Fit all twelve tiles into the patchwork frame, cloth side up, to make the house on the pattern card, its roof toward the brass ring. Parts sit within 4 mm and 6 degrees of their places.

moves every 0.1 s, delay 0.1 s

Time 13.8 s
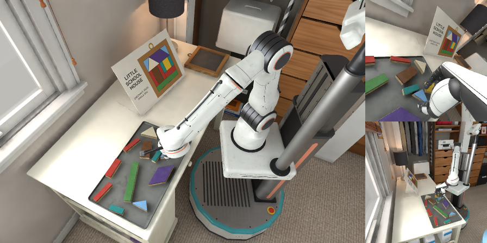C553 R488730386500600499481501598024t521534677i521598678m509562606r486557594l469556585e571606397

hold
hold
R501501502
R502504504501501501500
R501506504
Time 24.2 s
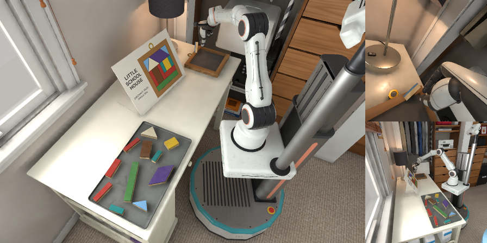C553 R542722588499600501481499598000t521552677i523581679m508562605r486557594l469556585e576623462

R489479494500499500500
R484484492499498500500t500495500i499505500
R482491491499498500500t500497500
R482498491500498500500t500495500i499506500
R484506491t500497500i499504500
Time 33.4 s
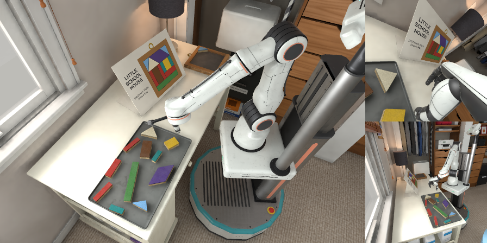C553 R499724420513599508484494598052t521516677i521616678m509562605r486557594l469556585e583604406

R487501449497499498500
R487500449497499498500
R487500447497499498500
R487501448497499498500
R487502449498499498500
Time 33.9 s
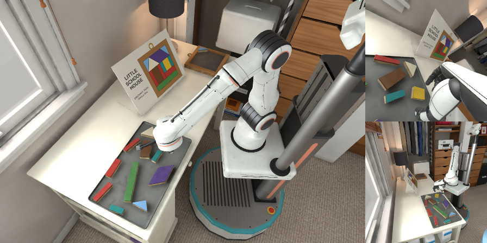C553 R492724392515599507482496598052t521516677i521616678m509562605r486557594l469556585e570606397

R486503449498499498500
R487506451497499498500
R490511458
R493514468498499499500
R495516481
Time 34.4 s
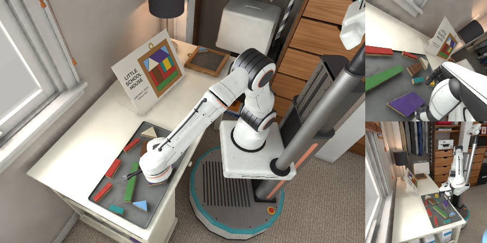C553 R485727366518598506480498598052t521516677i521616678m509562605r486557594l469556585e557613384

R497513492
R499506498
hold
hold
hold
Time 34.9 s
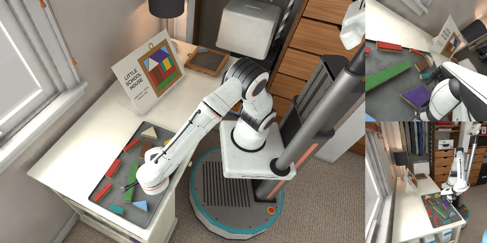C553 R484732360519598505480499598052t521516677i521616678m509562605r486557594l469556585e553616379

hold
hold
R501500502
hold
R501499501
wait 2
R502501501
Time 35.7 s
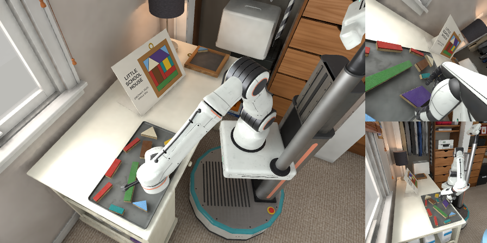C553 R484732360519598505480499598052t521516677i521616678m509562605r486557594l469556585e553616380

R503504501499500500500
R503509501
R502512502
R501511501
R501507501
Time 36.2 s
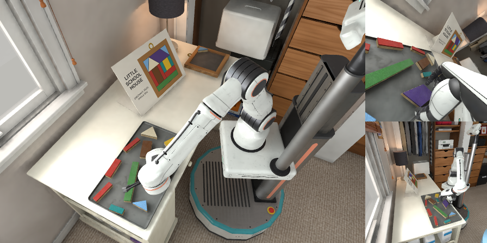C553 R484736360519598504480500598052t521516677i521616678m509562605r486557594l469556585e552617379

R501503501
hold
hold
Rt500503500i500497500
Rt500505500i500495500
hold
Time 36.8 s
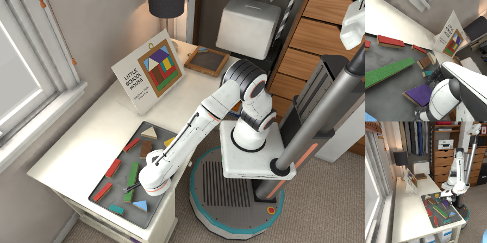C553 R485738360519598504480500598049t521518677i521614678m509562605r486557594l469556585e552617379

Rt500504500i500495500
Rt500504500i500494500
Rt500501500i500498500
Rt500504499i501495499m500500498r500500498l501500499
Rt500509499i501492499m500499495r500500496l501500496
Rt500510499i501490499r500500496
Rt501512499i501489499m500500495r500500496l501501496
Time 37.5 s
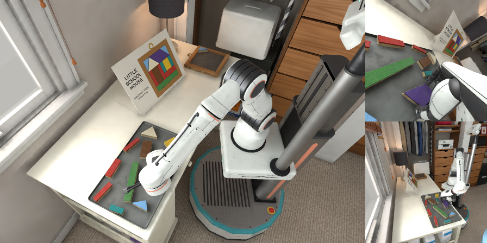C553 R485738360519598504480500598043t521521677i521609678m509562602r486557591l470556582e552617379

Rm500500495r500500496l501501496
Rr500501496
Rm500500496r500501496l500501497
R500498501m500500496r500501496l500501497
R500490500
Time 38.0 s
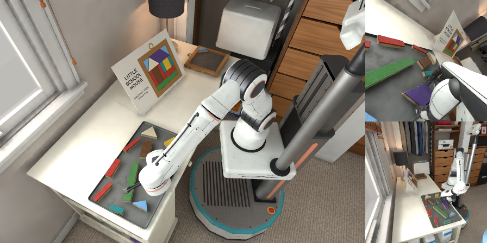C553 R485738360519598504480500598043t522521677i522609678m509562595r486558585l470557577e552617379

R501481501m500501496r499501496l500501497
R502475503
R503474509
R506477522m500502498r500502499l500501499
R510482536
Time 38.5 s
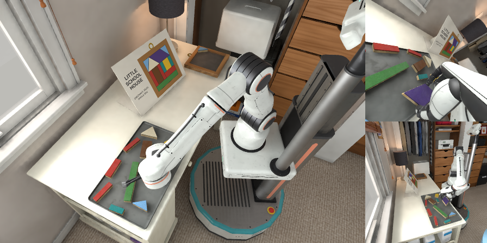C553 R485727363519598504480500598043t522521677i522609678m509563590r486559580l469559573e556614382

R512489544
R513494548
R514497551
R514499552
R514499551
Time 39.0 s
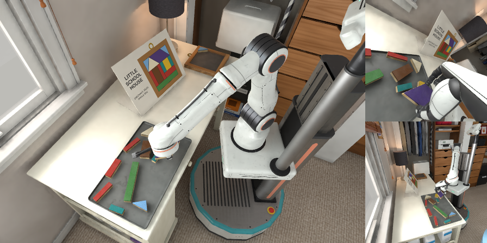C553 R492723388519598503480501598044t522521677i522609678m509564589r486560580l469560572e568607396

R514499550
R514499550
R514500552
R514499551
R514499551
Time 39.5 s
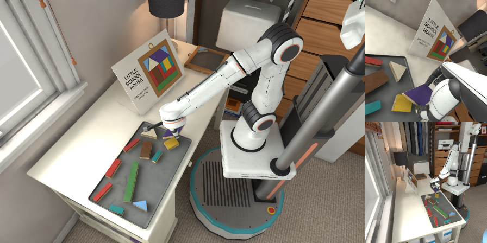C553 R499723416519598503480501598044t522521677i522609678m509564589r486560580l469560572e581604405

R514499551
R514500551
R513500550
R513499550502501500500
R513499550
